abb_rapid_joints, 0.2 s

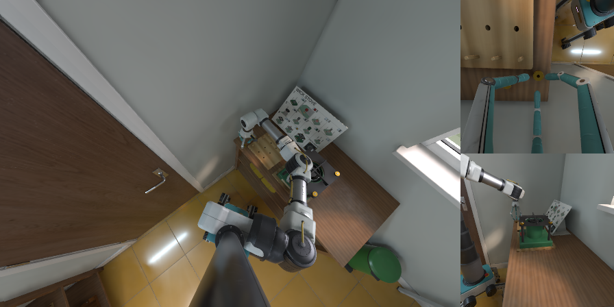R joints 67 3 -79 60 -115 86 115, 548 125 48, 0 0 -100, -52 85 0, 42, tips 0 -27 199, 23 13 199, -24 14 200. Torso joints 437. Base. Camera 35 19 1137, 34 15 -93, 39 -92 0
MoveAbsJ [66.7,2.7,-79.2,60.2,-115.4,86.2,114.6], vmax, fine, tool0;
g_MoveTo 41.6;
Set_thumb [0.0,-27.0,199.3];
Set_index [23.5,13.5,199.3];
Set_middle [-23.7,13.8,199.6];
Set_torso [437.3];
Set_base [0.0,0.0,0.0];

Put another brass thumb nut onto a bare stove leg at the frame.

MoveAbsJ [66.1,2.4,-79.5,59.5,-115.7,85.3,113.2], vmax, fine, tool0;
Set_thumb [0.0,-26.6,199.2];
Set_index [23.3,13.2,199.5];
Set_middle [-23.7,14.2,199.7];
Set_base [-0.1,0.0,0.0];
